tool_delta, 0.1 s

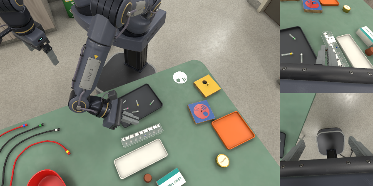R -346 531 438, 0 100 0, -84 0 54, 110. L -10 682 239, 83 54 -13, -5 -16 -99, 5. Camera 753, 1 88 47, 100 -1 0

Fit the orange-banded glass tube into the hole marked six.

R500500500 L499528499489521513498
